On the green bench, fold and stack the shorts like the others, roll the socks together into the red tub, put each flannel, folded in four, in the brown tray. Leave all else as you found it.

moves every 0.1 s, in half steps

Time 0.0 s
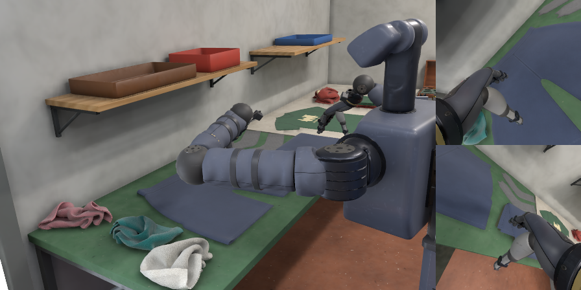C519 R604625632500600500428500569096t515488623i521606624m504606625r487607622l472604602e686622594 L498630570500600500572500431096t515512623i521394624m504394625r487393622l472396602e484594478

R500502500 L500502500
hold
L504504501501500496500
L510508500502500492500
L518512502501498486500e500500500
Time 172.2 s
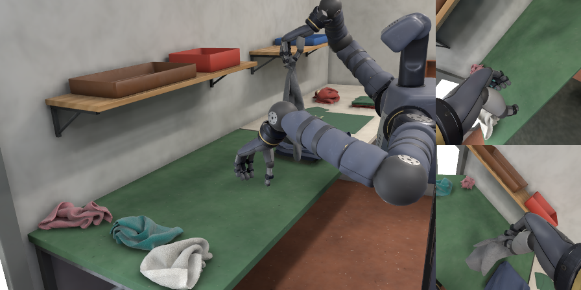C519 R560553612487599503404486525000t514539624i522552626m505550626r487547621l472549610e618545673 L523616511500600500565500424052t515487624i521420625m504420625r487419622l473417609e584587429

B497500500
hold
hold
hold
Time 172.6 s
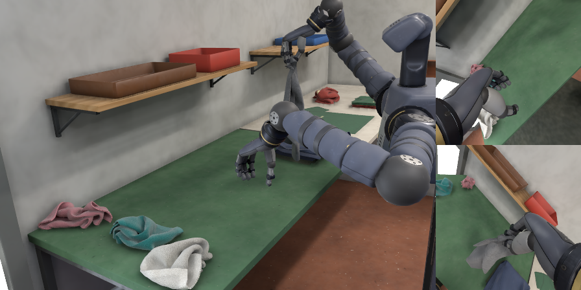C519 R561553612487599503404486525000t514539624i522552626m505550626r487547621l472549610e619545672 L524616511500600500565500424052t515487624i521420625m504420625r487419622l473417609e585587429

hold
hold
hold
hold
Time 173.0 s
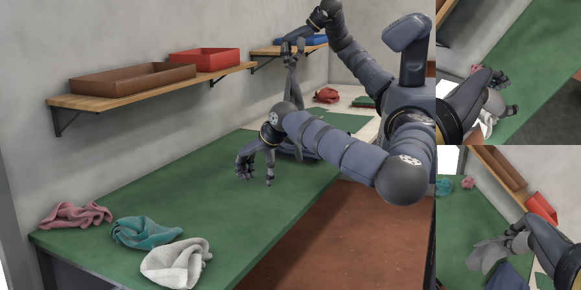C519 R560554612487599503404486525000t514539624i522552626m505550626r487547621l472549610e619545672 L524616511500600500565500424052t515487624i521420625m504420625r487419622l473417609e584587429

hold
hold
hold
hold
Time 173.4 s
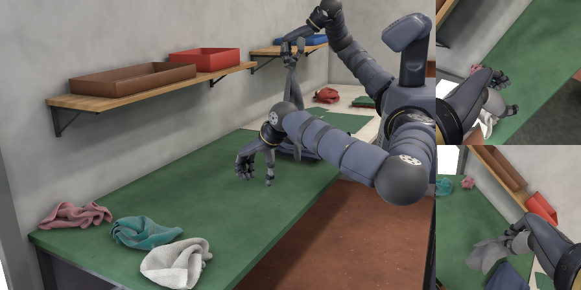C519 R560554612487599503404487525000t514539624i522552626m505550626r487547621l472549610e619545672 L524616511500600500565500424052t515487624i521420625m504420625r487419622l473417609e584587429

R500520500
R498538500
R496546501
R494544501
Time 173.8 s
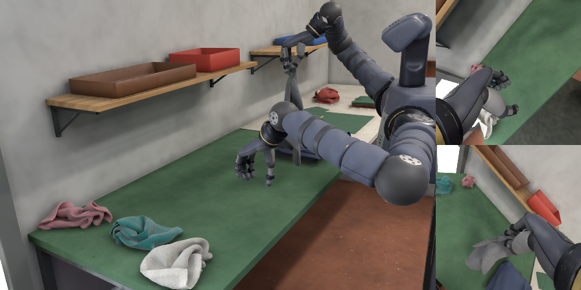C519 R560560612487599503404486525000t514539624i522552626m505550626r487547621l472549610e619547674 L524616511500600500565500424052t515487624i521420625m504420625r487419622l473417609e584587429

R494542499502500500500
R492540500
R489540502
R485542503
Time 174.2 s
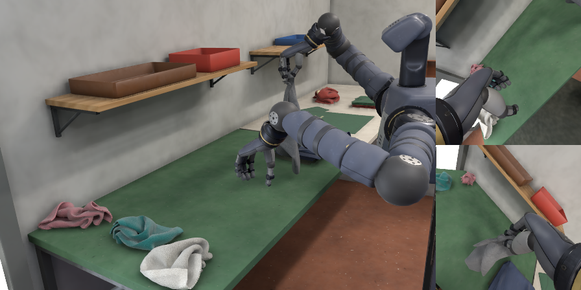C519 R558568613486599504404486524000t514539624i522552626m505550626r487547621l472549610e618551676 L524616511500600500565500424052t515487624i521420625m504420625r487419622l473417609e584587429

R478542505
R472540506
R468540507e493512503
R463540508e493512503
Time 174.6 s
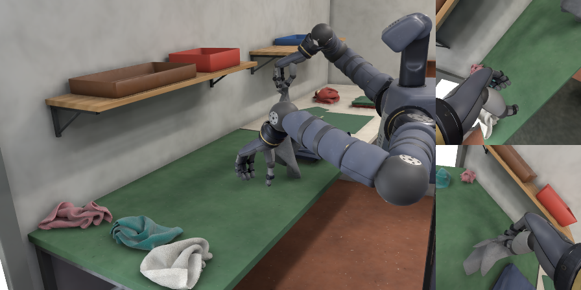C519 R553576614487599504404486524000t514539624i522552626m505550626r487547621l472549610e616555677 L524616511500600500565500424052t515487624i521420625m504420625r487419622l473417609e584587429

R461540510
R461542510
R463544508
R463546508
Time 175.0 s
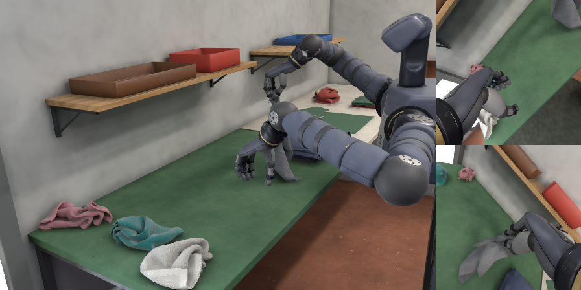C519 R545585616487599504404486524000t514539624i522552626m505550626r487547621l472549610e613560678 L524616511500600500565500424052t515487624i521420625m504420625r487419622l473417609e584587429

R461546508
R459546509
R459546509
R459548511
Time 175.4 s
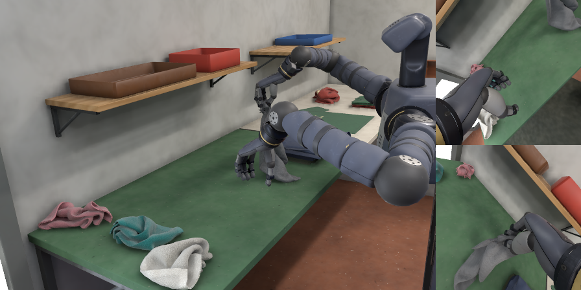C519 R536594618487599504404486524000t514539624i522552626m505550626r487547621l472549610e609565678 L524616511500600500565500424052t515487624i521420625m504420625r487419622l473417609e584587429

R457548511e486514497
R455550510
R455548510
R459546509
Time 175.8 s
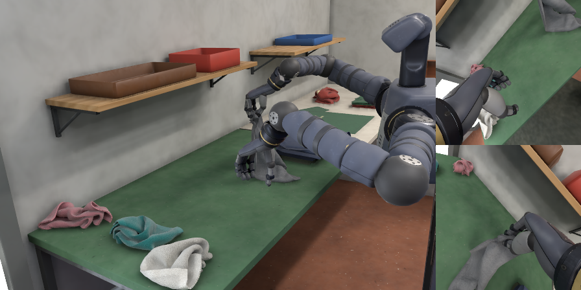C519 R527604621487599504404486524000t514539624i522552626m505550626r487547621l472549610e606569678 L524616511500600500565500424052t515487624i521420625m504420625r487419622l473417609e584587429

R474530506
hold
hold
hold
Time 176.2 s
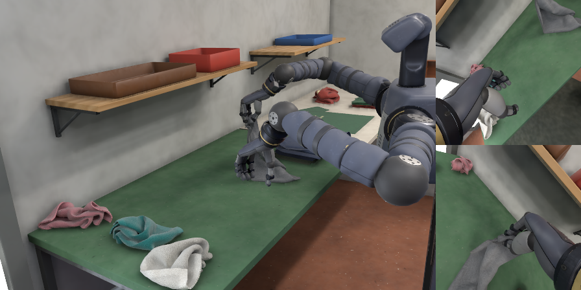C519 R523608622487599504404486524000t514539624i522552626m505550626r487547621l472549609e604571677 L524616511500600500565500424052t515487624i521420625m504420625r487419622l473417609e584587429

hold
hold
R481522504
R461542508
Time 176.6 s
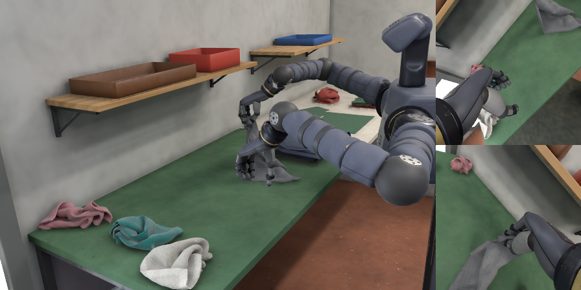C519 R521611622487599504404486524000t514539624i522552626m505550626r487547621l472549609e604572677 L524616511500600500565500424052t515487624i521420625m504420625r487419622l473417609e584587429

R453552510
R454552512e482514490
R454550512
R457548511
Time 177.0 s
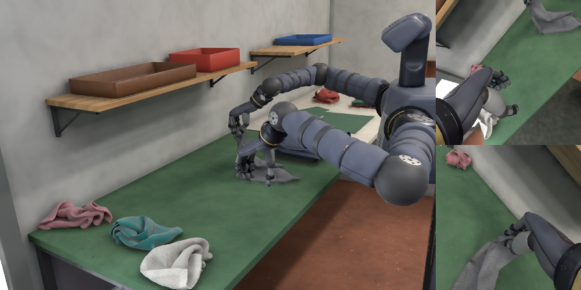C519 R511621625487599504404486524000t514539624i522552626m505550626r487547621l472549609e599577675 L524616511500600500565500424052t515487624i521420625m504420625r487419622l473417609e584587429

R457548511
R455546510
R455544510
R457544511
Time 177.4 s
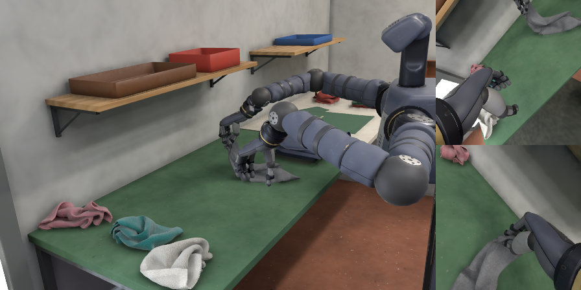C519 R501630627487599504404487524000t514539624i522552626m505550626r487547621l472549609e594582672 L524616511500600500565500424052t515487624i521420625m504420625r487419622l473417609e584587429

R459542511
R459540511e480508481
R459538511
R459536509
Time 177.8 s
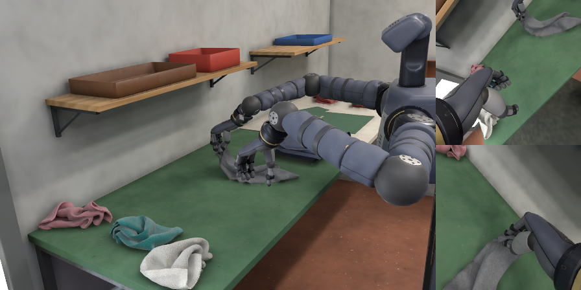C519 R492638630487599504404486524000t514539624i522552626m505550626r487547621l472549609e590586668 L524616511500600500565500424052t515487624i521420625m504420625r487419622l473417609e584587429

R461536508
R461534510
R461530510
R461530510
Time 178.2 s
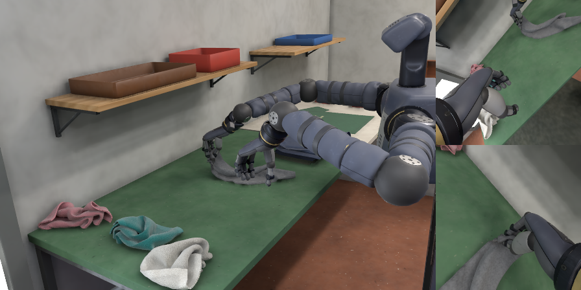C519 R484645632487599503404487524000t514540624i522552626m505550626r487547621l472549609e585590663 L524616511500600500565500424052t515487624i521420625m504420625r487419622l473417609e584587429

R461526508
R463526508502500502500
R463524508501500504500
R465524509
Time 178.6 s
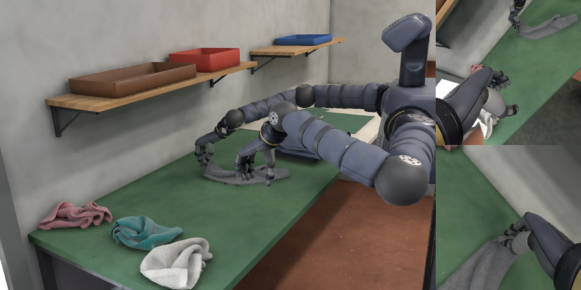C519 R476650633486599504404485524000t514540624i522552626m505550626r487547621l472549609e581595657 L524616511500600500565500424052t515487624i521420625m504420625r487419622l473417609e584587429

R465522509501500504500
R465520509
R463520508
R465518509502500502500
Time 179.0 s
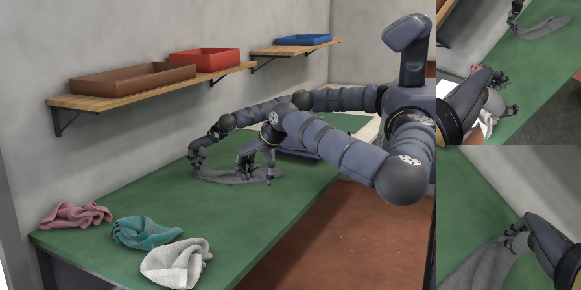C519 R469654635484599504404484524000t514540624i522552626m505550626r487547621l472549609e577598649 L524616511500600500565500424052t515487624i521420625m504420625r487419622l473417609e584587429

R480512506
R493504503
R498500500500502502500
hold
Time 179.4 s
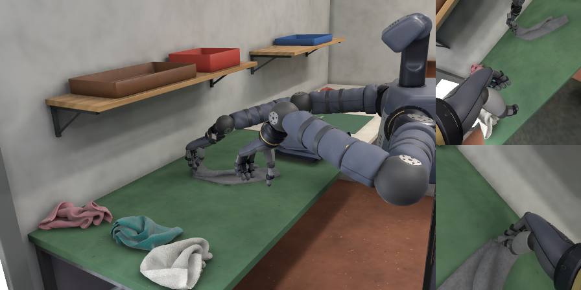C519 R467655636483598504405483525000t514540624i522552626m505550626r487547621l472549609e576600646 L524616511500600500565500424052t515487624i521420625m504420625r487419622l473417609e584587429

hold
hold
hold
R504490499503502507500e508480518
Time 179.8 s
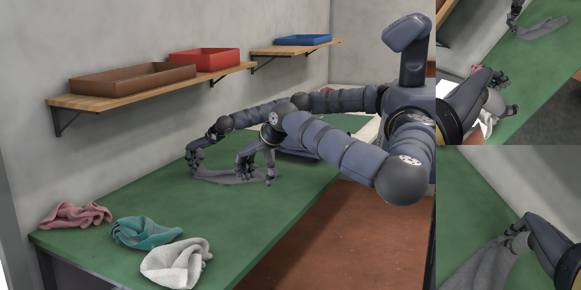C519 R467655636483598505405482525000t514540624i522552626m505550626r487547621l472549609e576600646 L524616511500600500565500424052t515487624i521420625m504420625r487419622l473417609e584587429

R509478498504504511500
R511474496503508515500
R514476493505508515500
R516482493507508516500
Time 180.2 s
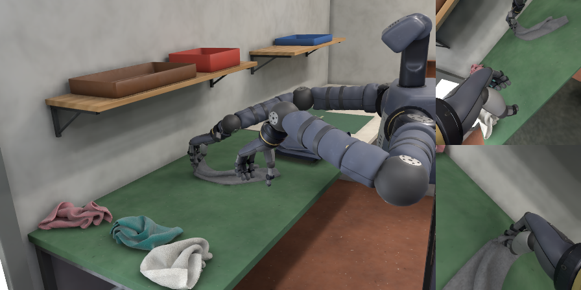C519 R469649635472596509409471529000t514540624i522552626m505550626r487547621l472549609e578596652 L524616511500600500565500424052t515487624i521420625m504420625r487419622l473417609e584587429

R518488492506508518500
R521494488506508520500
R523498487508508520500
R528500484509508523500
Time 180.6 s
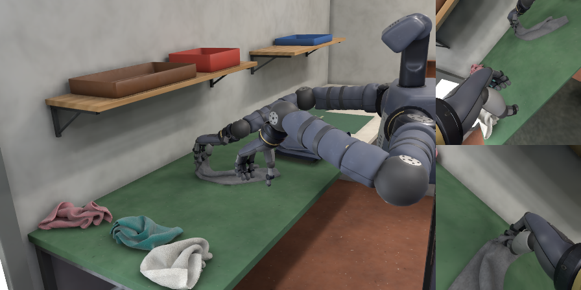C519 R473647633459590516416456532000t514540623i522552626m505551626r487547621l472549609e582597657 L524616511500600500565500424052t515487624i521420625m504420625r487419622l473417609e584587429

R530500484509506523500
R529502482509506523500e511508513
R526506483509506523500e508510508
R524510483510504521500e505516503
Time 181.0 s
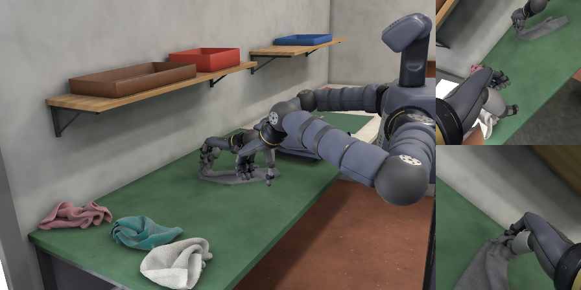C519 R479646630445580524426440532000t514540623i522552626m505551626r487547621l472549609e584601660 L524616511500600500565500424052t515487624i521420625m504420625r487419622l473417609e584587429

R524518485510504519500e502520498
R521522486508504518500
R521524486506502518500
R519526488507502516500
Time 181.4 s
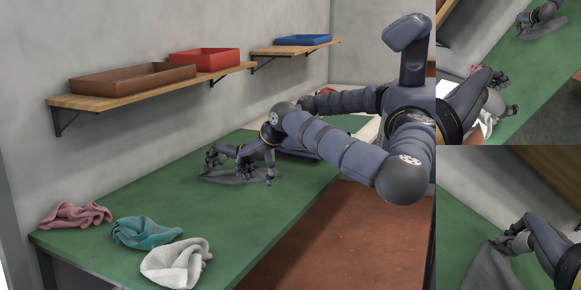C519 R484650627436571530436429529000t513540623i522552626m505551626r487547621l472549609e585606659 L524616511500600500565500424052t515487624i521420625m504420625r487419622l473417609e584587429

R517526489507502514500
R508516494
R502508498
R500502500
hold
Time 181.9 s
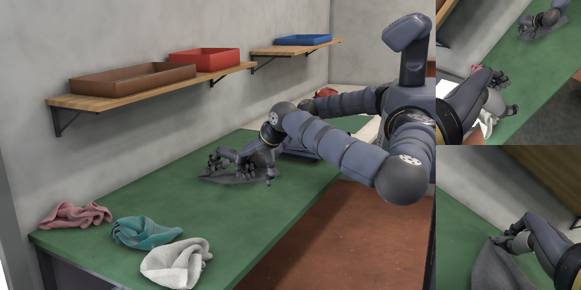C519 R485652626433567532439426528000t513540623i522552626m505551626r487547621l472549609e585610658 L524616511500600500565500424052t515487624i521420625m504420625r487419622l473417609e584587429

hold
R500500500t507536479i496475488m500488493r500502500l500502500
R500498500t504523490i497485493m500494495r500504500l500504500
R505498497497502493500t502498499i499506498m499510499r499515501l499513501
R512500492495502487500t502483501i500517499m500515499r500523502l499520500
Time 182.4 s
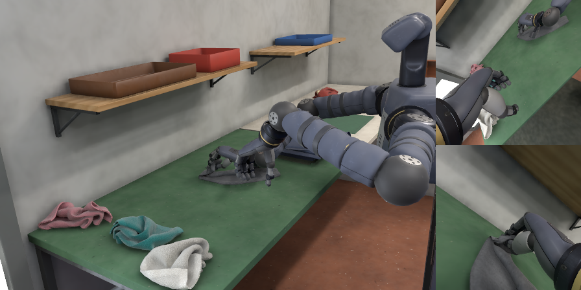C519 R486652626434568532438427529000t512541623i520554626m504553626r487552622l472554610e585610658 L524616511500600500565500424052t515487624i521420625m504420625r487419622l473417609e584587429

R515500489491502484500t503480501i502517498m500516499r500518500l500517500
R515502489491500484500t502482502i501516500m500514500r501509499l501510499e500478508
R515504489493500484500t500494500i500505500m500506500r501503499l501505499
R515504489493500484500t500500501
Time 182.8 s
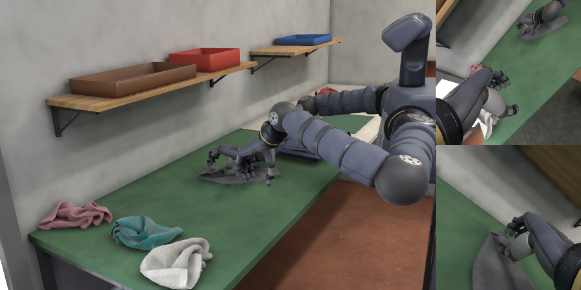C519 R490652624443577528430436533035t515521624i521572625m504571625r487570622l472571609e585607660 L524616511500600500565500424052t515487624i521420625m504420625r487419622l473417609e584587429

R512502490491500484500t500502500i500498500r500501500
R512500490491500484500
R515502489493500484500
R515504489493500484500
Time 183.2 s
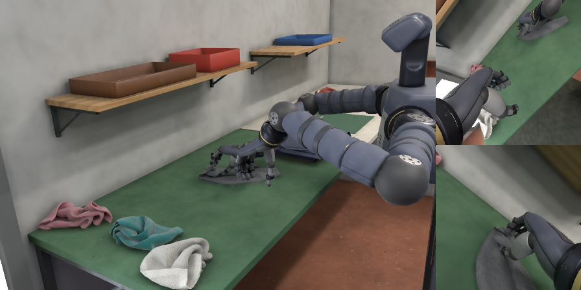C519 R493653621452585523423447537032t515523624i521570625m504570625r487571622l472573609e586605661 L524616511500600500565500424052t515487624i521420625m504420625r487419622l473417609e584587429

R515502489493500484500
R512502490493500484500
R512502490491500484500
R513502489493500486500e498482502
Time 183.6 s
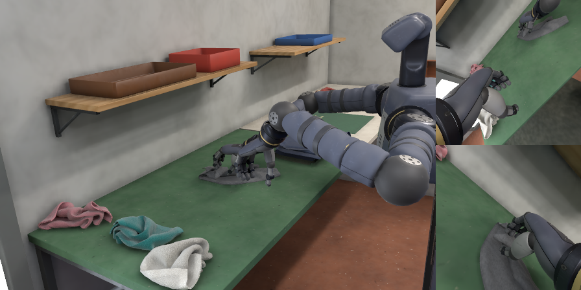C519 R496653619461590519419457539032t515523624i521570625m504570625r487571622l472573609e586603662 L524616511500600500565500424052t515487624i521420625m504420625r487419622l473417609e584587429

R510502492496500491500
R503504497
hold
hold
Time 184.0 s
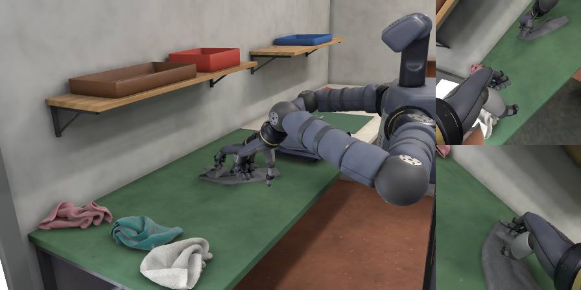C519 R498653618466593517416463540032t515523624i521570625m504570625r487571622l472573609e585602662 L524616511500600500565500424052t515487624i521420625m504420625r487419622l473417609e584587429

hold
R508488500499494496500t500499500i500501500m500501500r500501500l500501500
R516476500496486491500t500498500i500502500m500502500r500502500l500502500
R521470505494482488500
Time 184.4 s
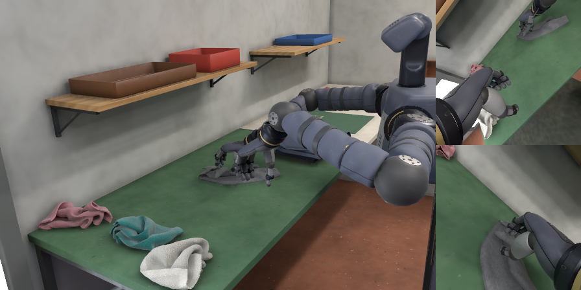C519 R499650618469594514413466536033t515523624i521571625m504571625r487572622l472573609e587600664 L524616511500600500565500424052t515487624i521420625m504420625r487419622l473417609e584587429

R523472505495480487500t500497500i500503500m500503500r500503500l500503500
R527474508495478485500
R532480511496476483500t500496500i500503500m500503500r500503500l500504500
R536486514496474483500e537464537
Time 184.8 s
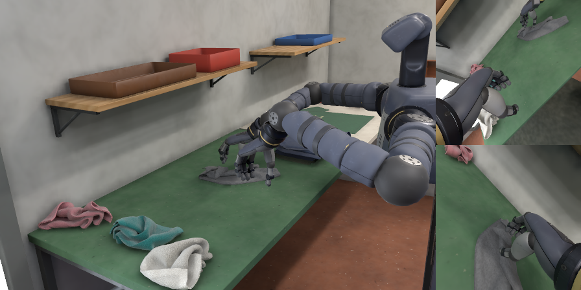C519 R506645620478597507405477523039t515520624i521574625m504574625r487575622l472577609e594594671 L524616511500600500565500424052t515487624i521420625m504420625r487419622l473417609e584587429

R537492517496472483500t500496500i500503500m500504500r500504500l500504500
R539498519496474483500r500503500
R540502521498476483500t500497500i500503500m500503500r500503500l500503500
R540506523500478484500r500502500
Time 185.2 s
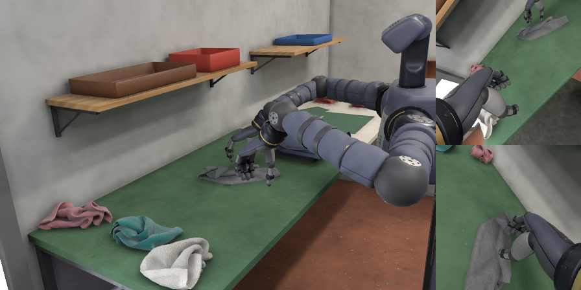C519 R515644624489599501401489504046t515516624i522577625m504578625r487578622l472581609e602590678 L524616511500600500565500424052t515487624i521420625m504420625r487419622l473417609e584587429

R537508525499480485500t500497500i499503500m500502500r500503500l501502500
R536512524499482487500r500502500
R532514522500484490500
R519510515500490492500
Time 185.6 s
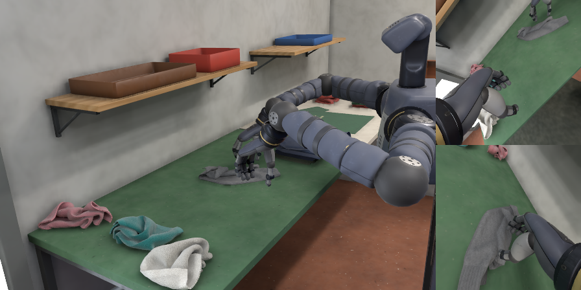C519 R523646629498600500400498490051t515513624i521580625m504580625r487581622l473583609e609589683 L524616511500600500565500424052t515487624i521420625m504420625r487419622l473417609e584587429

hold
hold
hold
R496512507500498500500t500501500i500499500m500499500r500499500l500499500
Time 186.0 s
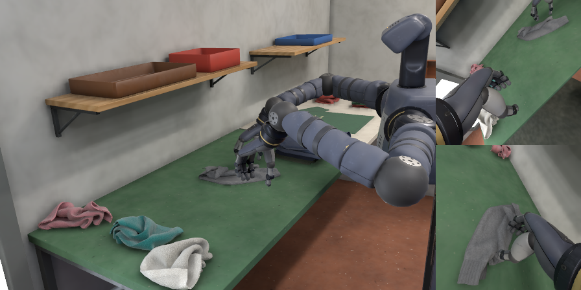C519 R524646629500600500401500489051t515513624i521580625m504580625r487581622l473583609e610589683 L524616511500600500565500424052t515487624i521420625m504420625r487419622l473417609e584587429

R494522517i500500501m500501500r500498500l500498500
R493530521500498502500t500508499i500497500m500499500
R493532521502496502500t500504500m500497500r500497500l500497500
R494536517t500507500i500496500m500498500e505502503
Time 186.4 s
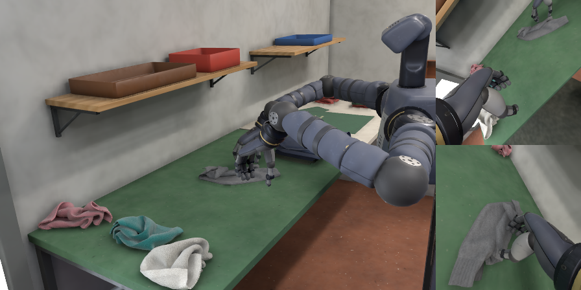C519 R522651633499600500401499486045t515518624i521578625m504579625r487579622l473580609e611592684 L524616511500600500565500424052t515487624i521420625m504420625r487419622l473417609e584587429

R495536513500498502500t501517497i500491499m500494499
R496534507500498502500t500503500i500498500m500499500r500496500l500495500
R499530506t500494500i500501500r500499500l499500500
R500520502l500501500
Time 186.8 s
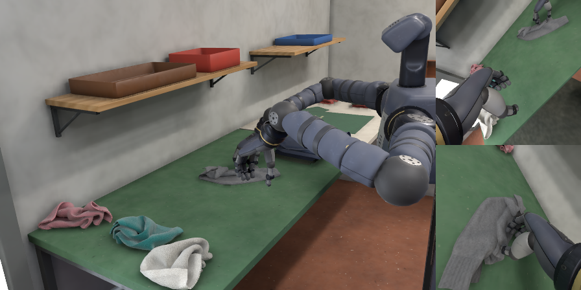C519 R522658636498600500401498485035t515524624i521574625m504576625r487575622l473576609e611594684 L524616511500600500565500424052t515487624i521420625m504420625r487419622l473417609e584587429

Rt500493501r500502500
R500502498r500501500
hold
hold
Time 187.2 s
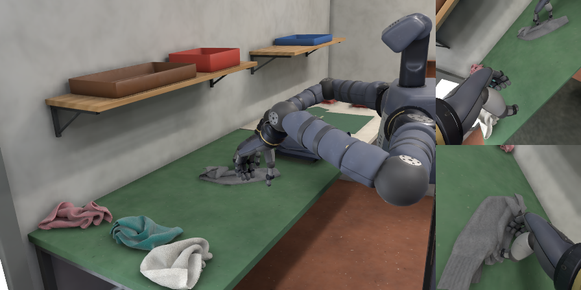C519 R522659636498600500401498485043t515518625i521576625m504576625r487577622l473579609e611594684 L524616511500600500565500424052t515487624i521420625m504420625r487419622l473417609e584587429

R500504500
R500508500
R500510500
R498512498
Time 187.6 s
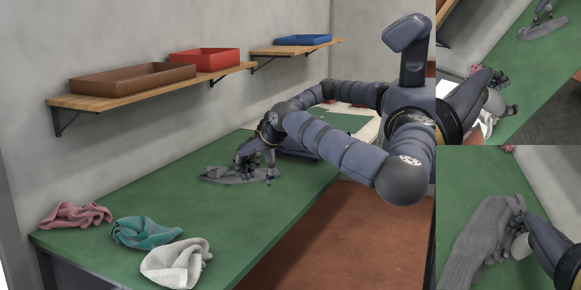C519 R522660636498600500401498485043t515518625i521576625m504576625r487577622l473579609e611595684 L524616511500600500565500424052t515487624i521420625m504420625r487419622l473417609e584587429

R498512498
R500510500
R500510500
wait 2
Rm500500501
Rt500506499i500498500m500499500r500494500l500494500
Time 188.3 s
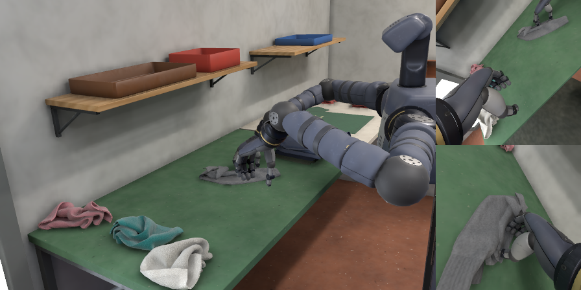C519 R522660636498600500401498485043t515517625i521575625m504576625r487577622l473579609e611595684 L524616511500600500565500424052t515487624i521420625m504420625r487419622l473417609e584587429

Rt501518497i500492499m500496499
R500508500t502529492i500486497m500493498
Rt503527492i500486497m500492498r500497500l500497500
Rt502521493i500487497m500491499r500496500l500496500
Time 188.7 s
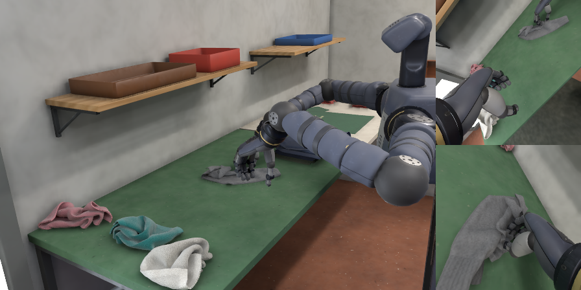C519 R521660636498600500401498485006t517544618i521563623m504569623r487570622l473572609e611595684 L524616511500600500565500424052t515487624i521420625m504420625r487419622l473417609e584587429

R500506498t501506499i500493499r500494500l500494500
Rt499497503i500497500m500497501r500494500l500494500
R500508500t499493504i500498501r500494500l500494500
R500508500t499492504i500499501m500500501
